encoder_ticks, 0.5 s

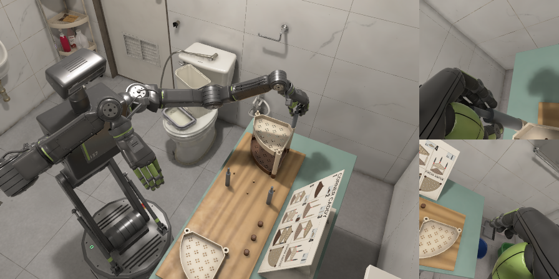R joints 133 20 -85 93 -84 97 -107, 426 -21 492, 0 0 -100, 100 0 0, 96, tips 15 -12 123, 21 106 124, 4 106 125, -13 107 122, -28 104 102. L joints 66 56 -10 50 19 -83 16, 503 717 271, -3 7 -100, -62 -79 -4, 20, tips 15 -29 124, 21 -65 125, 3 -63 125, -12 -59 121, -28 -61 109. Torso joints 430. Base. Camera 992 -341 1338, -46 48 -75, 72 70 0
3563,2281,1083,3110,1095,3151,836,96,15,-12,123,21,106,124,4,106,125,-13,107,122,-28,104,102,2801,2685,1934,2617,2267,1098,2225,20,15,-29,124,21,-65,125,3,-63,125,-12,-59,121,-28,-61,109,430,0,0,2048

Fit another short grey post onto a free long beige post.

3563,2281,1083,3110,1095,3151,836,96,15,-12,123,21,106,124,4,106,125,-13,107,122,-28,104,102,2843,2685,1934,2753,2266,951,2222,40,15,-18,124,21,-74,125,4,-75,125,-12,-75,122,-28,-77,109,430,0,0,2048
